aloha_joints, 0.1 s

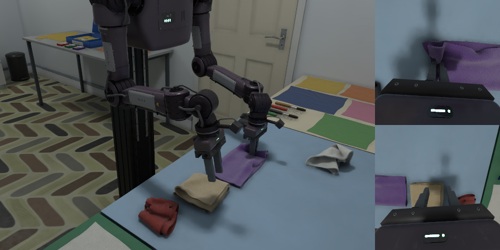R joints -2 -1 7 104 -22 -88 4, 484 -240 912, 25 0 -97, 17 -98 4, 43. L joints 4 3 -14 81 -32 -83 45, 440 119 798, 0 0 -100, 0 -100 0, 7. Torso joints 860. Base. Camera 852 -871 1425, -54 72 -45, 80 61 2
[0.071, 0.050, -0.244, 1.420, -0.556, -1.455, 0.791, 0.06, -0.034, -0.020, 0.126, 1.818, -0.376, -1.531, 0.073, 0.39, 0.860, 0.000, 0.000, 0.000]

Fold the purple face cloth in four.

[0.070, 0.046, -0.244, 1.418, -0.556, -1.456, 0.792, 0.05, -0.033, -0.020, 0.127, 1.818, -0.377, -1.532, 0.072, 0.39, 0.860, 0.000, 0.000, 0.000]
